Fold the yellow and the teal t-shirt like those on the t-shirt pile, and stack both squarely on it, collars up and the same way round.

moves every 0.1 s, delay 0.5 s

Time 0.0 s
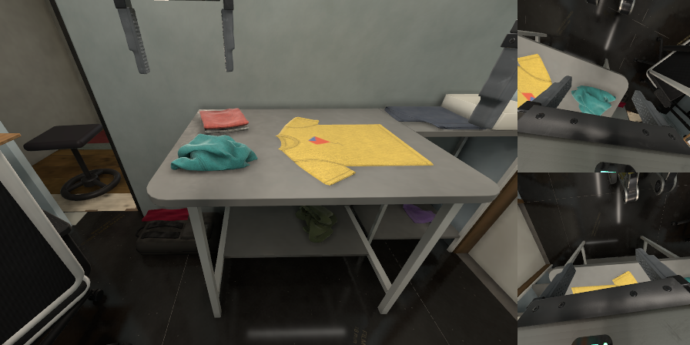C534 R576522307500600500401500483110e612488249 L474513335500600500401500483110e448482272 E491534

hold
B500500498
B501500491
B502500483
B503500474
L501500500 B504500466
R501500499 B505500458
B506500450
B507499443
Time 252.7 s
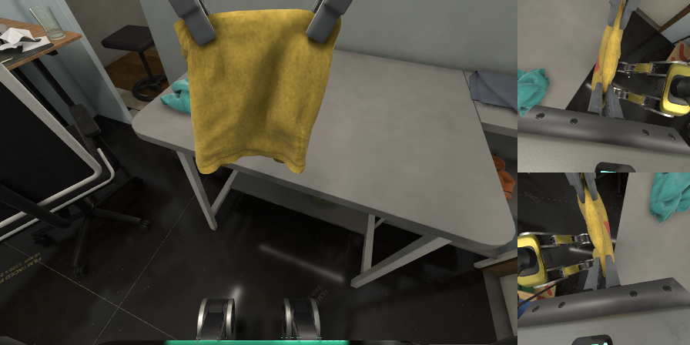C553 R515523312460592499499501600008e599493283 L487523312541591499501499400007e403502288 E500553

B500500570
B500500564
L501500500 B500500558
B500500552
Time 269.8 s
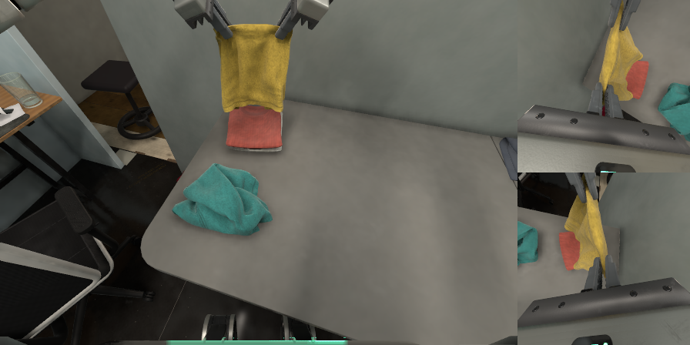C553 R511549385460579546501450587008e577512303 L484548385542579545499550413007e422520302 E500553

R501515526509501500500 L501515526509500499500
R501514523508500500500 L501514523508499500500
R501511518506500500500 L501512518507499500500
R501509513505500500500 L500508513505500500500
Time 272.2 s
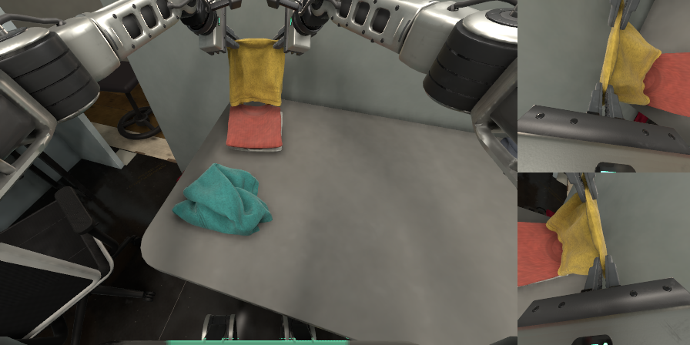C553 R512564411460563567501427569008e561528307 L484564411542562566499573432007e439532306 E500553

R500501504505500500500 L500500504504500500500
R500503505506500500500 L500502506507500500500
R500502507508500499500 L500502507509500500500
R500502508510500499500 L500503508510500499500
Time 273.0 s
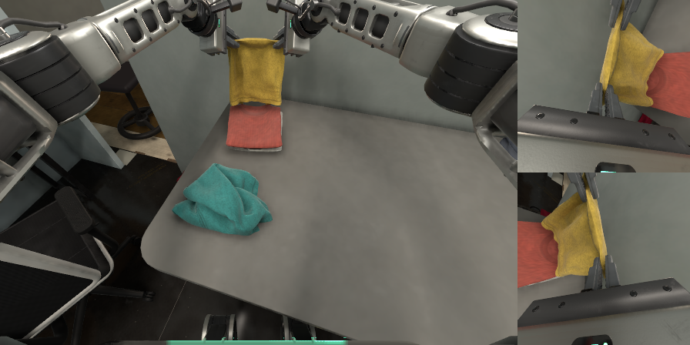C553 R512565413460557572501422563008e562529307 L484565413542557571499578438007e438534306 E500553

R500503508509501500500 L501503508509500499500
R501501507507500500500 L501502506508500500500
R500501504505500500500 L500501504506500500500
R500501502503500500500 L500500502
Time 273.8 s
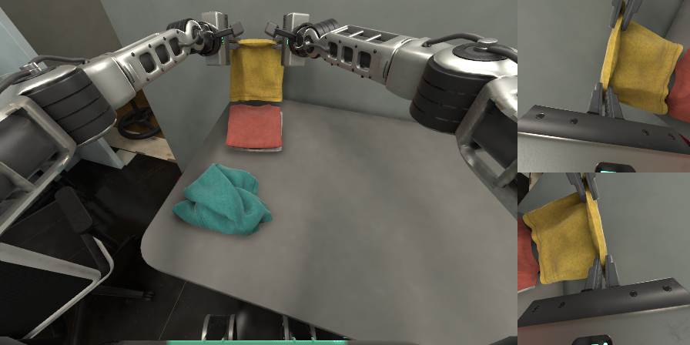C553 R512567420461535585501408539008e560536307 L484567420542535584500592462007e441542305 E500553

hold
hold
hold
hold
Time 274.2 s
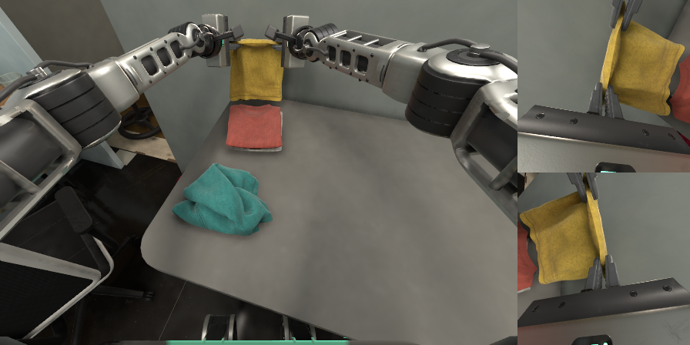C553 R512567420461534586501407537008e560536307 L485567420542534584500593463007e441542305 E500553

hold
hold
hold
hold
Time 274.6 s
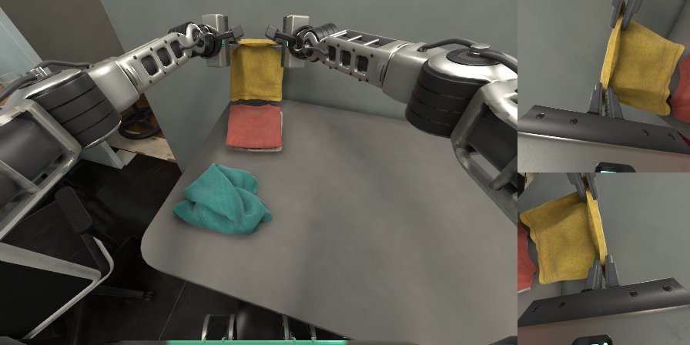C553 R512567420461534586501407537008e560536307 L485567420542534584500593463007e441542305 E500553

hold
hold
hold
hold
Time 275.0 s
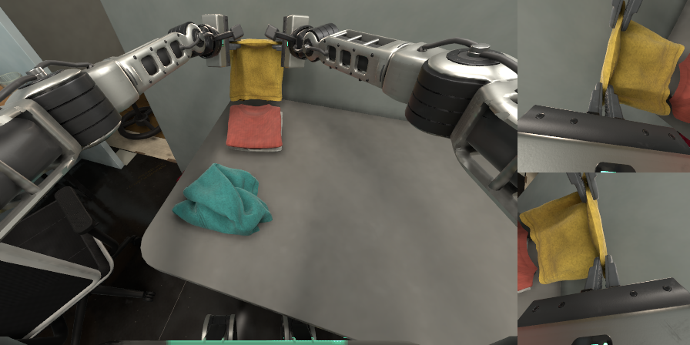C553 R512567420461534586501407537008e560536307 L485567420542534584500593463007e441542305 E500553

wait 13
R500503499499500500500 L499504499499500500500
R500507497498500500500 L499508498498500500500
R500511494496500500500 L499512495496500501500
R500513491495500500500 L499512491495500501500
R499510486494499500500e514488500 L500509486495500500500
R499508482494499500500 L500508481494500500500e473492499
R500508480495500500500 L499508479494500500500
R500509479495500500500 L499508480495500500500
R500510480495500501500 L500510481496500500500
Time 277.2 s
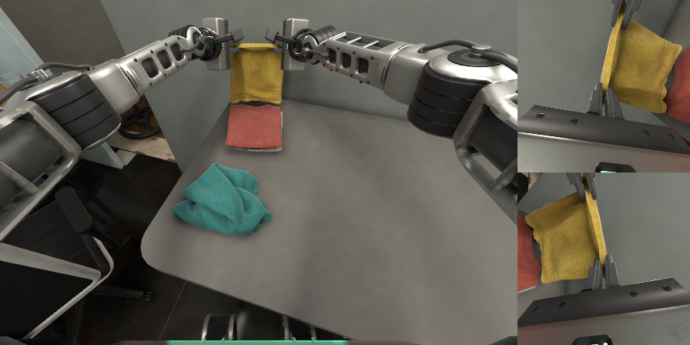C553 R512571418461538584501409541008e562536307 L484571419542538583499591459007e439543305 E500553

R499510482496500501500 L500510482496500500500
R499511482497500500500 L500512482496500500500
R499511483497500500500 L499512482497500500500
R500512483497500500500 L499512482497500500500
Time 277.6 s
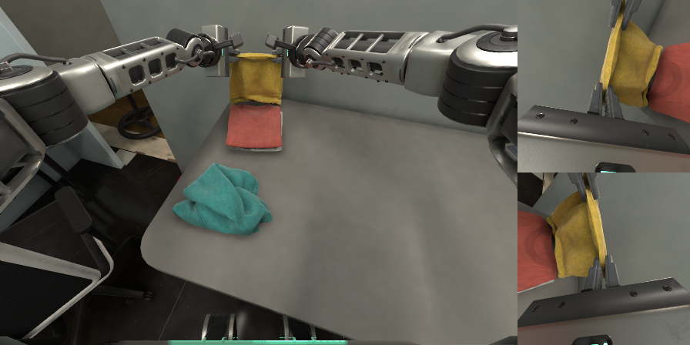C553 R512574410460544580500413548008e570531306 L484574411541545579499587451007e428540303 E500553

R500513483497500500500 L500512483497500500500
R500513484497500500500 L500513484497500500500
R499514484497500500500 L500513485497501500500
R500512486497500500500 L500512486497501500500
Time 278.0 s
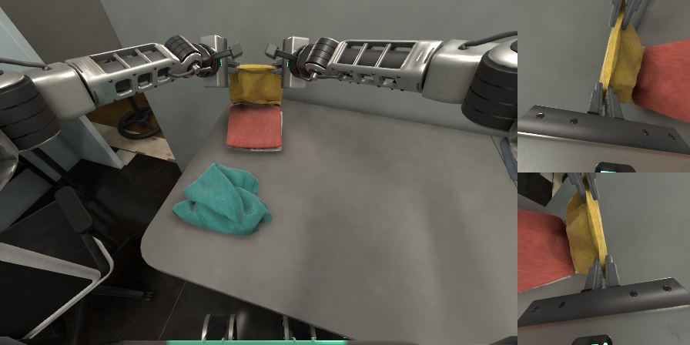C553 R512579402460549578501415553008e577534304 L484579403541549577499585447007e421541301 E500553

R500512487497500500500 L500512487497500500500
R500510490e504502498 L500510490
R499507493499500500500 L499507493498500500500
R500503496 L500504496
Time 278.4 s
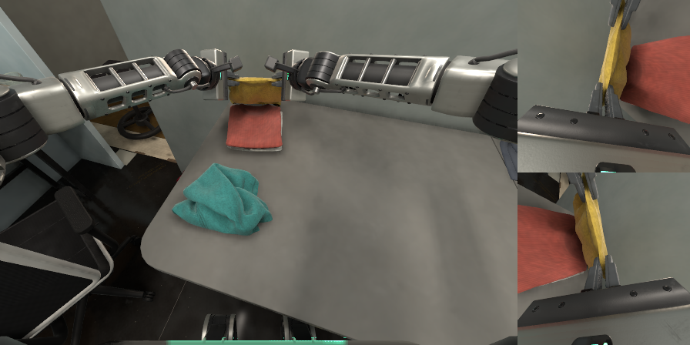C553 R512585395460552576501418557008e581537303 L484585395541552575499582443007e416544298 E500553

hold
R500500500
hold
hold
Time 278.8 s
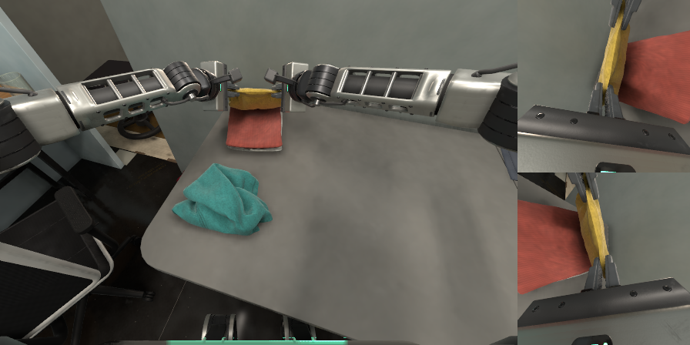C553 R512589390461555574501420560008e583539302 L484589391542554573499580441007e414546297 E500553

hold
hold
hold
hold
hold
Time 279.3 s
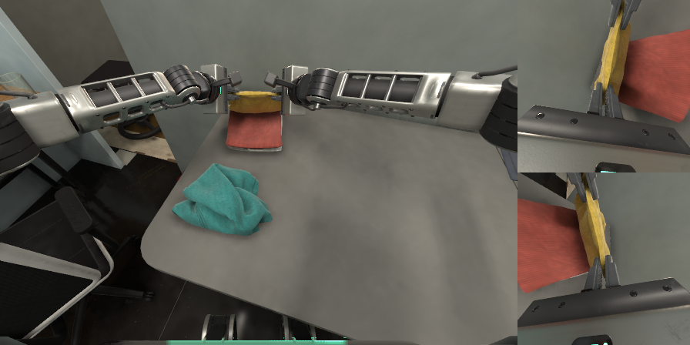C553 R511590389461555574501420560008e583539302 L484590390542555572499580440007e414546297 E500553

R500503497499500500500 L500503497
R500506494498500500500 L499506494499500500500
R500509491497500500500 L499508491497500500500
R500511490497500500500 L500510489497500500500
R500513488496500500500 L500513487496500500500
R500514487496500501500 L500514487496500500500
R500514487496500501500 L499514487496500500500
R499515487496500500500 L500515486496500500500
R499515487495500500500 L500515486495500500500
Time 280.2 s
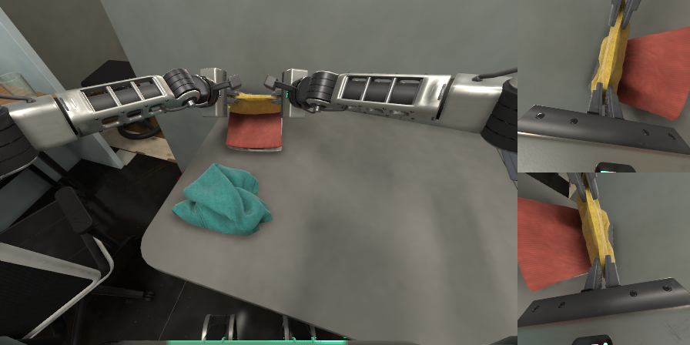C553 R511593386461557572501422563008e584540301 L484593387542557571499578438007e413548296 E500553

R500515486495500500500 L500515487495500500500
R500515487495500500500 L500516487495500500500
R500516488495500500500 L499516487494500500500
R499515489495500500500 L499514489495500500500
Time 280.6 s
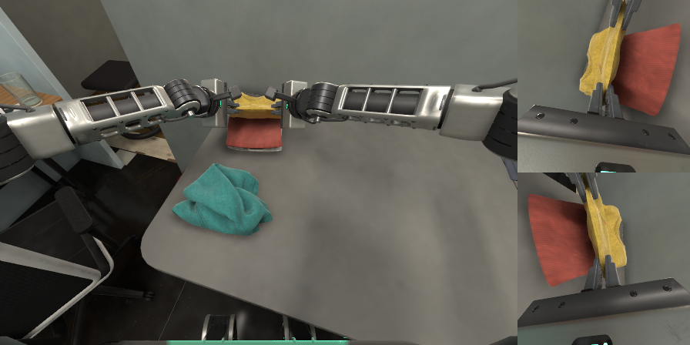C553 R511599381460561568501426567008e586542300 L484599381542561567499575433007e411550294 E500553

R500513490496500500500 L500512490496500500500
R500510492497500500500 L500511492496500500500e499499500
R500508494497500500500e499499501 L500508494
R500505496e499498501 L500505497498500501500
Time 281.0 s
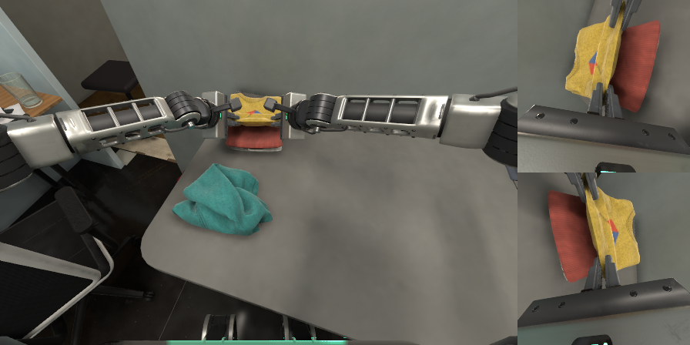C553 R511605376460565564501430572008e587544299 L484605376542565564499570429007e410552293 E500553

Re500499500
hold
hold
hold
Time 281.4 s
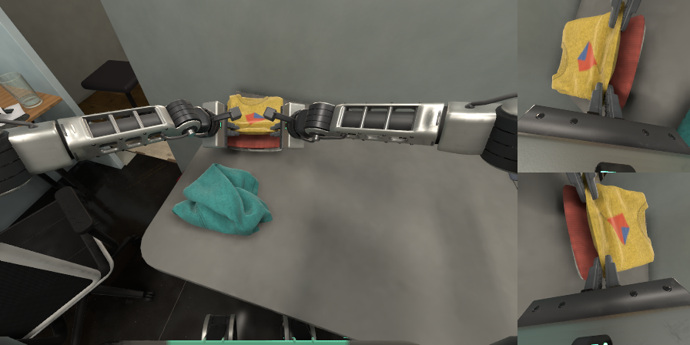C553 R511611371460569560501435576008e587545299 L483610372542569559499565424007e409552292 E500553

hold
L500502499499500500500
hold
hold
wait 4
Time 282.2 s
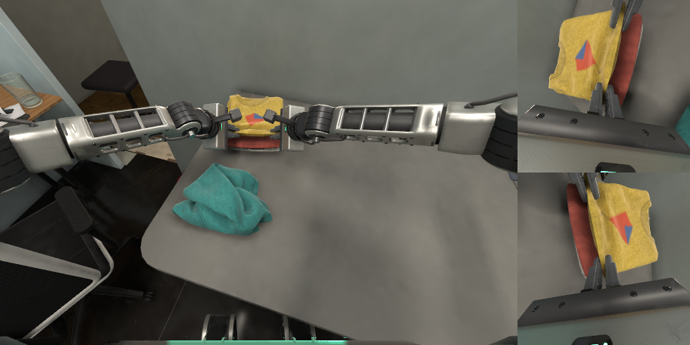C553 R511611371460570560501435576008e587545299 L484611371542569559499565424007e410552292 E500553

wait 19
R500500499499500500512 L500502497499500500513
R501499497499500500516 L500501495499500500517
R501498494499500500500 L500500494498500500500
R501499492498500500500 L500500493497500500500
R501498491497500500500 L499498491
R501497491 L498498490498500500500
R501497491498500500500 L498498490498500500500
R501498490498500500500 L498497490498500500500
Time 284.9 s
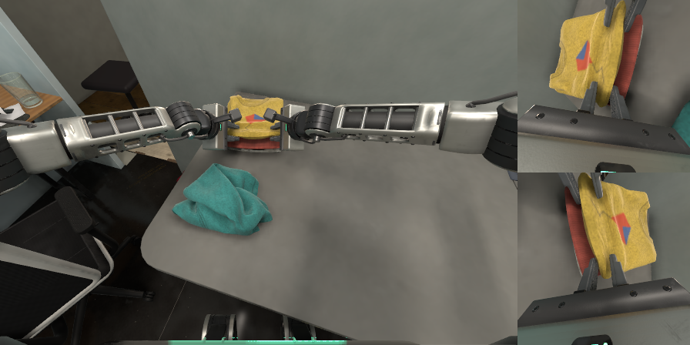C553 R511611370460570559501436577024e588545299 L484611370542570558499564423024e409552292 E500553

R501497490498500500500 L498497490497500500500
R501496490497500500500 L498496491497500500500
R502495491496500500500 L499495491497500500500
R501495491497499500500 L498495492497500500500
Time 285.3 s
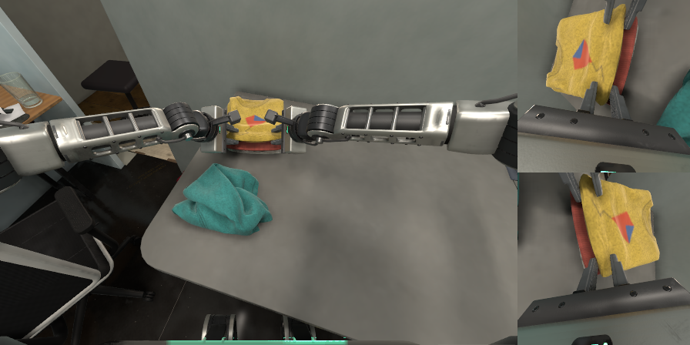C553 R512610366460572557501439579024e590544298 L483611366541572556499561421024e406552291 E500553

R501495492497499500500 L498495493497500500500
R502495494 L499495493497500500500
R501496495498500500500 L499496495
R500497496 L499497497499500500500
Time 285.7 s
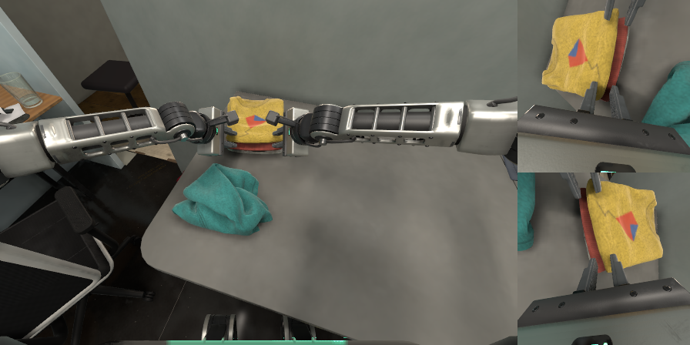C553 R512609361460574554501442581024e592542297 L482609361541574553499558419024e404550289 E500553

L499498498
L500499499
hold
hold
